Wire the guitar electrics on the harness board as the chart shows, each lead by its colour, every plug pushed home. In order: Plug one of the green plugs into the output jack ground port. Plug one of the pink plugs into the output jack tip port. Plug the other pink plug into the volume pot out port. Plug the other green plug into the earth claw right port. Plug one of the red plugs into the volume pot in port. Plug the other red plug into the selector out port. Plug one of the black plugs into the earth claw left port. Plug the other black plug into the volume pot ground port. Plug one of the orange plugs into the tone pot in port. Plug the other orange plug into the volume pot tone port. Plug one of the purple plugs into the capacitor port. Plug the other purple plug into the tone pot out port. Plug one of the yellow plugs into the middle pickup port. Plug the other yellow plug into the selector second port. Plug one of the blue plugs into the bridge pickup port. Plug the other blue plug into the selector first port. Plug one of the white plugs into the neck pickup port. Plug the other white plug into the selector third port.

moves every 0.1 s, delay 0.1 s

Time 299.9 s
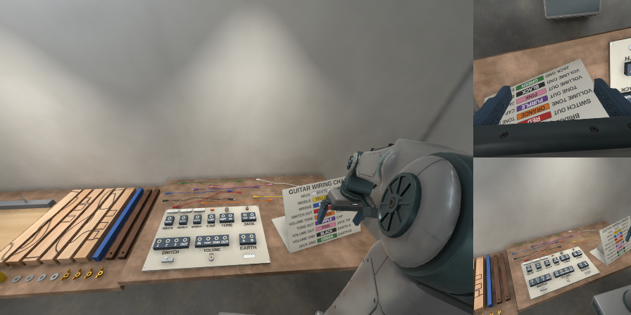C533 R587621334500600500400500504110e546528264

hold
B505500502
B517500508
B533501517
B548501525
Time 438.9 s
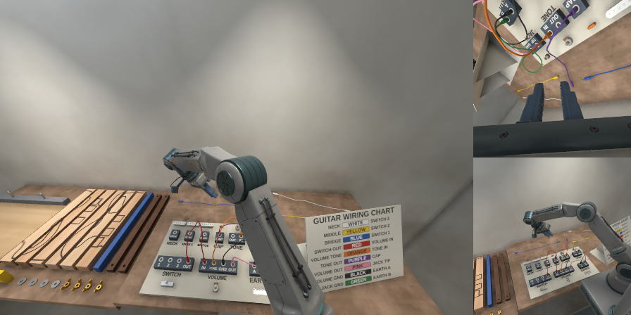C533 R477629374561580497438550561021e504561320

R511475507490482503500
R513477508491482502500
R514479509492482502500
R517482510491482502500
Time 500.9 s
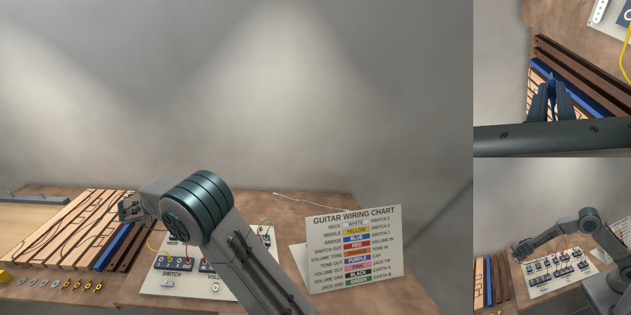C533 R404642366472571564518569430011e486555293

R502496473493514512500e505490487
R503497473493514512500
R503496474493514512500
R503498472493514512500
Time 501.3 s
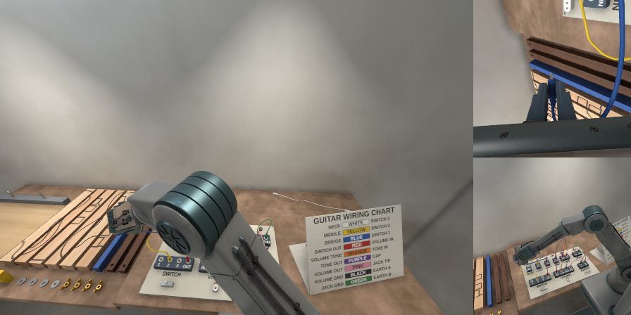C533 R405640355472572563493564423011e487550287

R504498473493515512500
R506500473493515512500
R506500473493515512500
R509504473493514512500
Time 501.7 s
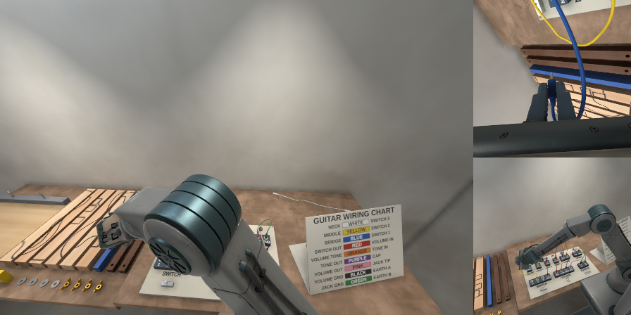C533 R406640344472574561467553422011e489547280

R513508473494514512500
R520517472494515511500
R526525471493515511500
R530532472493515511500
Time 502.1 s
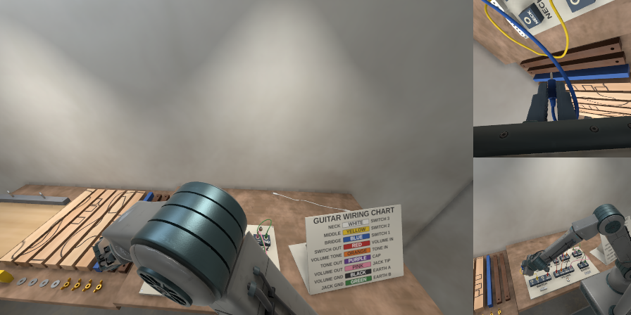C533 R412645333472575561444539427011e490544273

R532537473493515512500
R529539474493515511500
R525538477493515511500
R515535486493516512500
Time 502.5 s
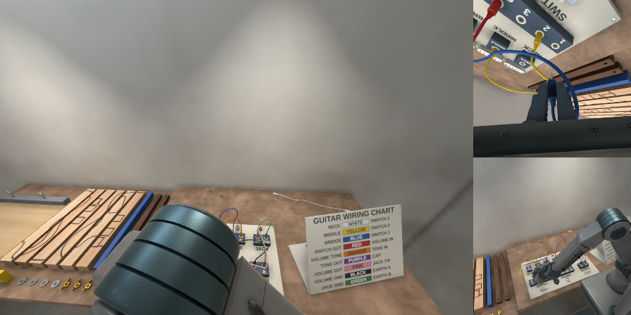C533 R424659322472576559426522437011e488544265

R506531496493516512500
R495527510494514510500
R489524522495511508500
R485518530497506505500
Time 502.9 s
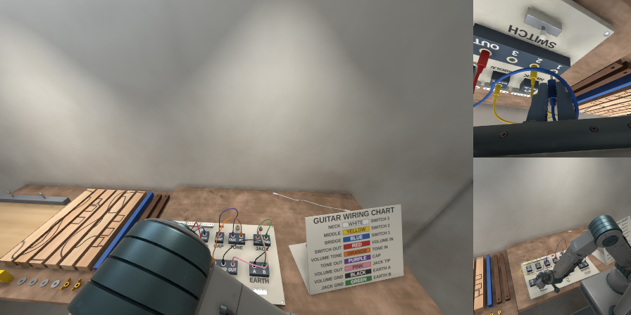C533 R425671323473577558412505452011e481550265

R485512532
R490506522
R496502510
hold
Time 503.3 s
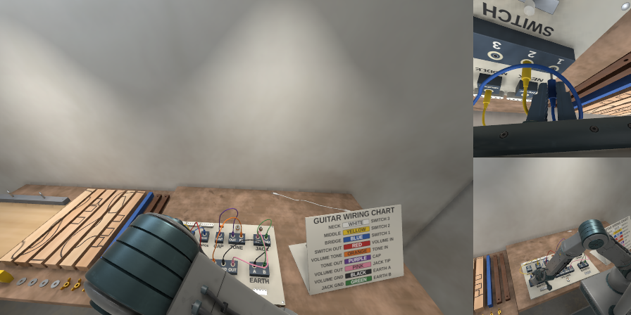C533 R421676333472577557411501455011e475556272

hold
hold
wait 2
R499501500500500501500
R498503500
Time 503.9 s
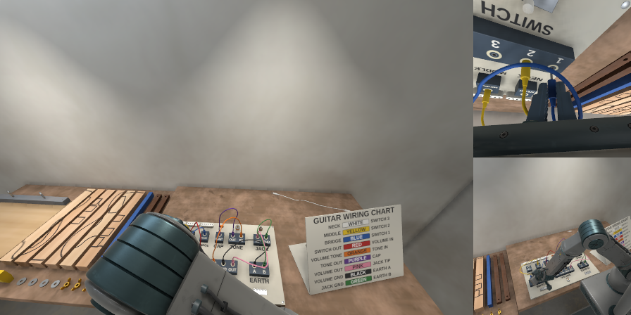C533 R420676333472577557411501455011e475557272

R498505500
R499506500
R501507501
R501507501
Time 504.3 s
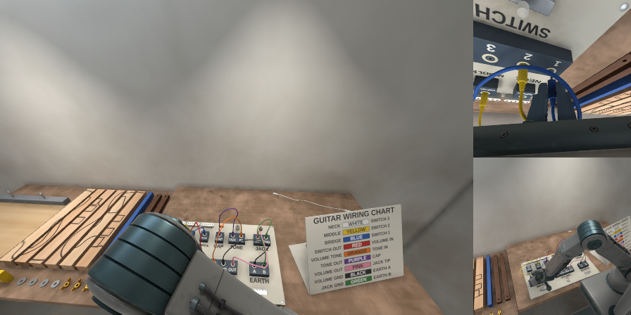C533 R420678333471577557411501455011e474558273

hold
hold
R500502500
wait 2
R500506500
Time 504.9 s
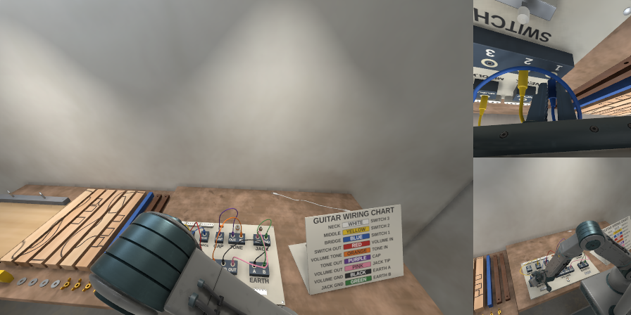C533 R420679333471576558411500455011e473559275

R500510500
R500514501
R499514502
R499514503
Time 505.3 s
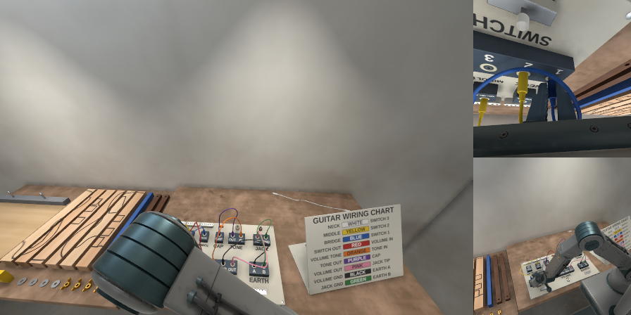C533 R419681333471576558411500455011e472560276

hold
R499510502
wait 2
R500505501499500500500e497502498
R500500500499501500510e500499496
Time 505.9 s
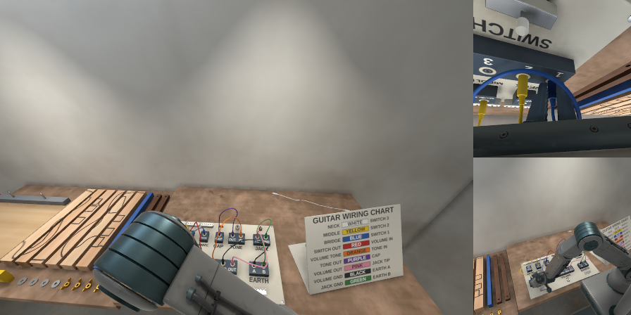C533 R419682334471576559411500455011e471561277

R500499499e500499497
R500498500500500500500e501499499
hold
R501497498
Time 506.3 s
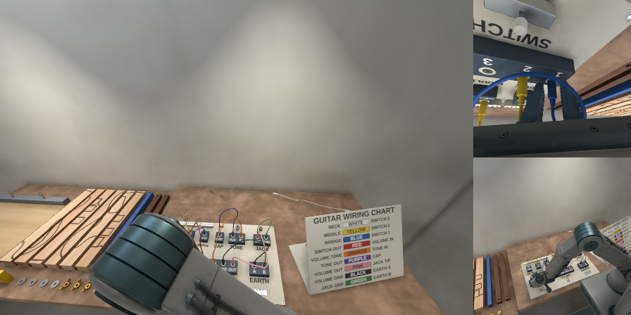C533 R420681333471576558410500456021e472560275

R505485490
R512471481500501501500
R519458478499504503500
R523452483498507505500e540463481
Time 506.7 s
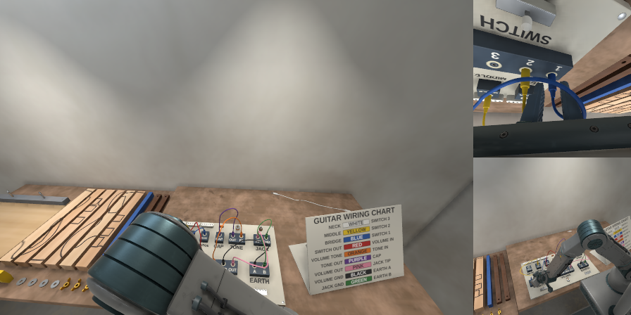C533 R422676329471576559410500456020e476555272

R526450494498512506500
R528451504501516505500
R527457513504519501500
R524463516507519498500
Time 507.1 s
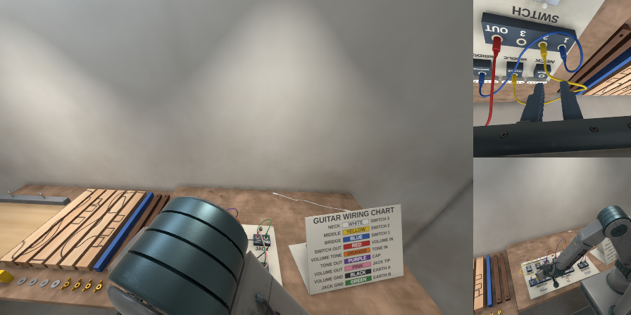C533 R432657326474574562405492469021e492542266

R522467517508519496500
R523467518508519496500
R526462521507519497500
R530457524505519499500
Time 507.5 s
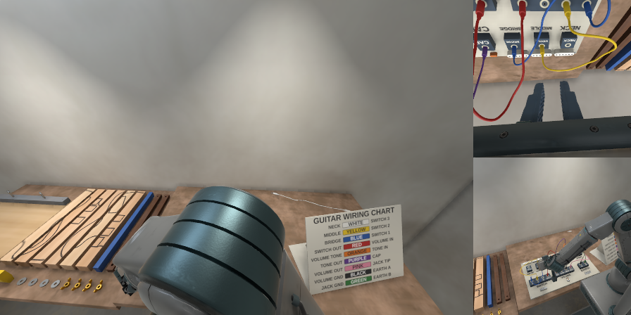C533 R441642333494568573400498494021e499538265

R532454525503519501500
R534455525502518502500
R535458527500517502500
R537463530498517502500
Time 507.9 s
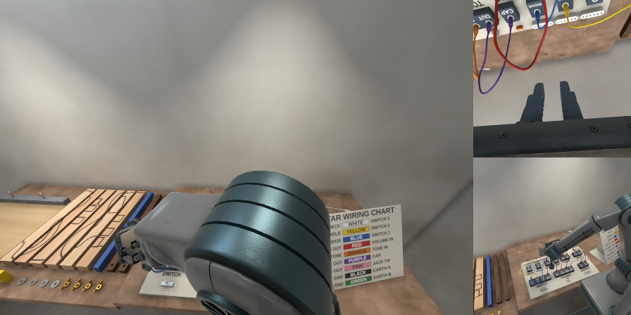C533 R454625342513565575402497520021e508534266

R541472533495517502500
R544480534494516503500
R546489535493515503500
R547494535492515504500
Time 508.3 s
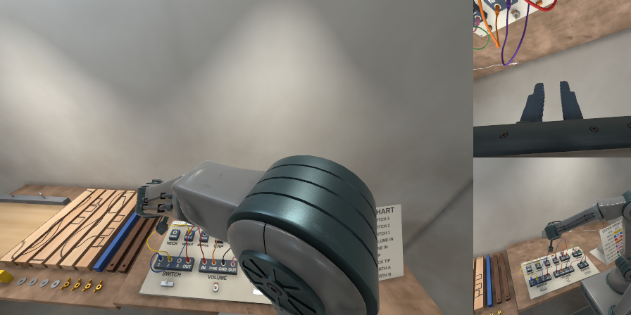C533 R470613355527570566409496542021e516532269

R547499536490516504500
R547500536490516505500
R546500536490515505500
R546500535490515506500
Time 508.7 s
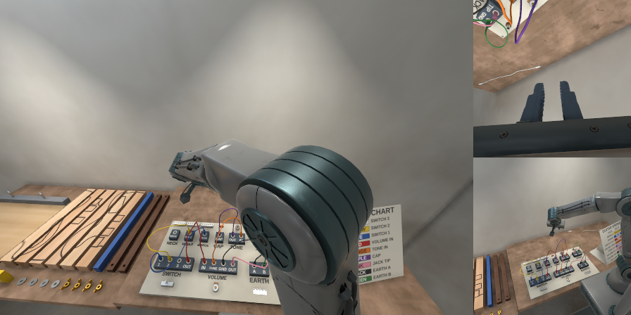C533 R488612369536579549421498561021e517533275

R546500535491516506500
R546500535492516507500
R546500535493516508500e497513533
R546500534494516509500
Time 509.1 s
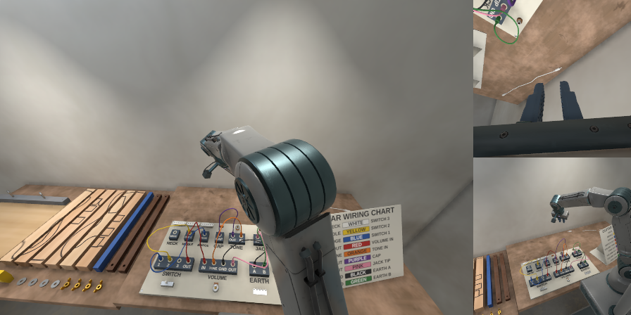C533 R507611383537588530436501577021e515536287

R546500534496516510500
R545500534498516512500
R544500533499515513500
R542500531501515514500
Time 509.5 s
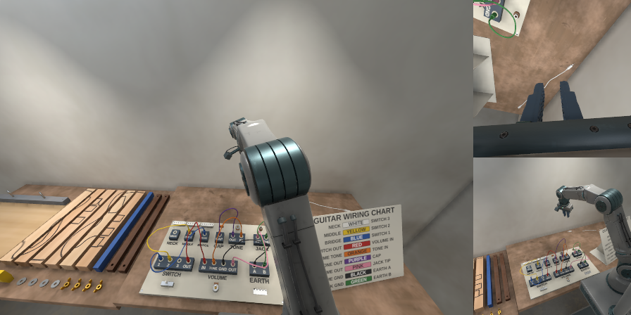C533 R525611397529594516455499589021e517542302

R539501529502514515500
R537503527504514515500
R534508526505513515500
R531514524505512516500
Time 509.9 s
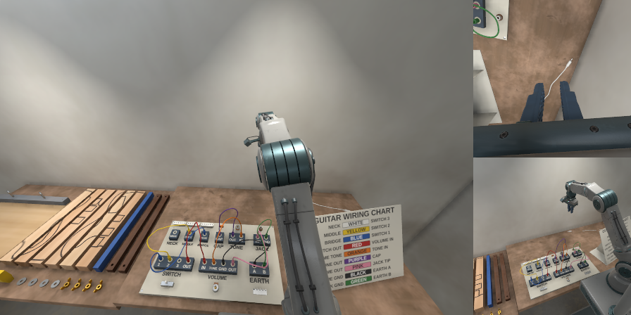C533 R540612409512598514475490596021e526548314

R527519520505512516500
R524523517506512516500
R517523512507510517500
R513522509507508517500
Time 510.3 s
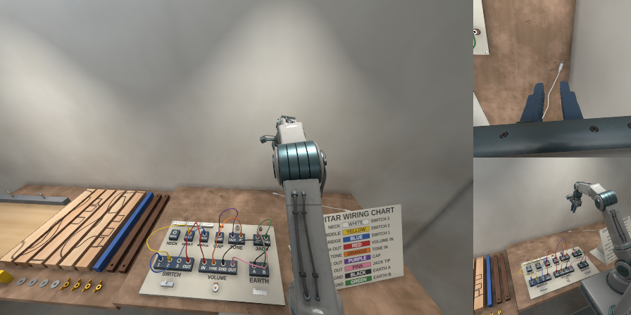C533 R551619418494598520495480598021e536553321

R511521507508507518500
R509522506508507518500
R508523506508508518500
R508524505507508518500
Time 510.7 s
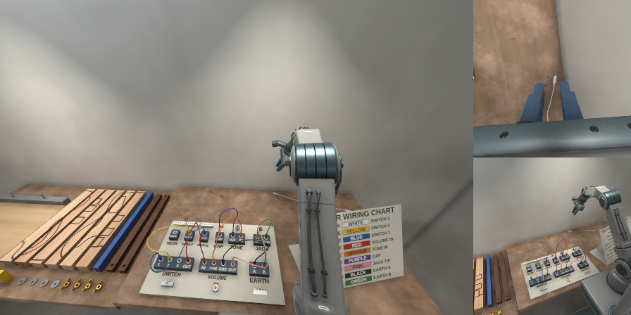C533 R556628421473591531512471595021e546553322

R509527506505508518500
R511532507504508518500
R512540509501510517500
R514546511497512516500
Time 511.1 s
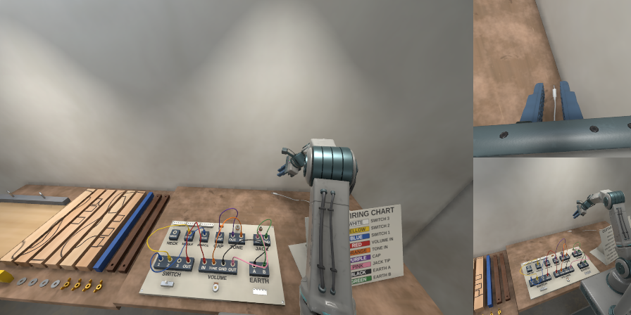C533 R560638424456579542530469590021e557557325

R516551512493512513500
R517554513491512511500
R517556513490513510500
R517554512490513509500
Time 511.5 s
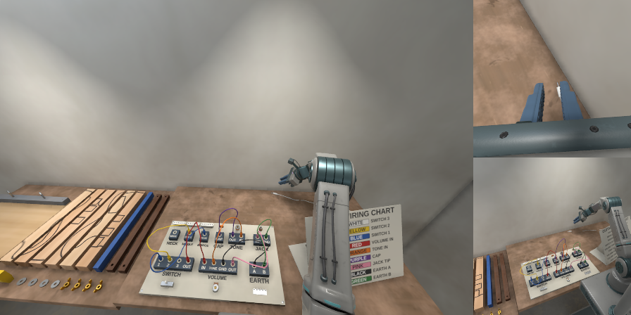C533 R566658429448573544549484586021e566571333

R516550511492510507500
R513542510495507505500
R508525506498504503500
R503509502
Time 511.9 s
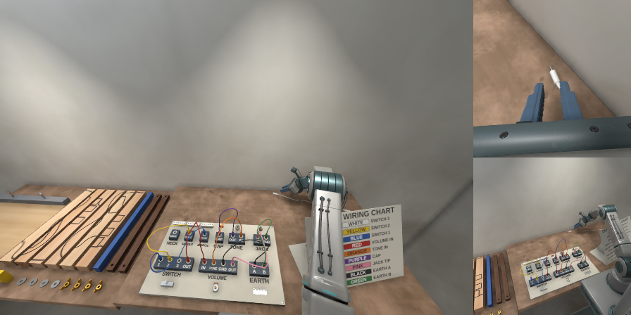C533 R572678434446573543562499579021e572589341

hold
hold
hold
hold
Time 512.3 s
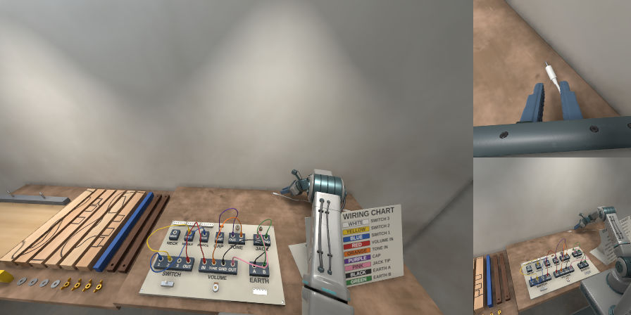C533 R573681434446572543563500578021e573592342

hold
R499499500
hold
hold
hold
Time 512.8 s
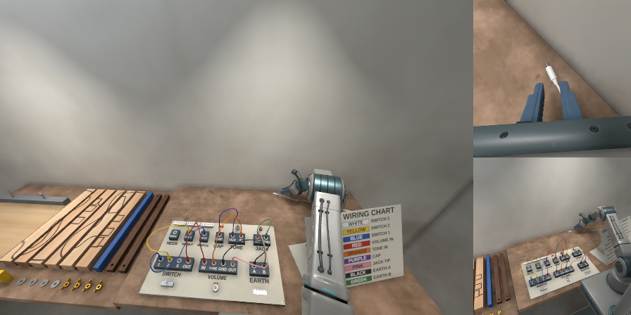C533 R573680434446572543563500578021e572591342

R493506506
R486512511
R481517515
R484518514
R488519510
